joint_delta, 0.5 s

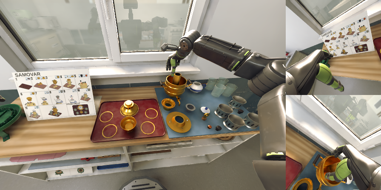R joints 105 38 -95 73 78 -68 38, 646 -238 240, -1 -1 -100, 100 -1 -1, 64, tips 15 7 125, 26 85 127, 6 86 126, -10 41 64, -22 39 59. L joints 101 93 -61 124 80 -103 52, 342 440 305, -1 0 -100, -88 -48 1, 96, tips 15 12 123, 21 -106 124, 4 -106 125, -13 -107 122, -28 -104 102. Torso joints 329. Base. Head -6 42. Camera 105 -7 544, 74 -7 -67, -10 -100 0

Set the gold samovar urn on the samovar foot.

R485517513450513514430507t500497500i498506499m500504499r500499501l501500501 B500500500
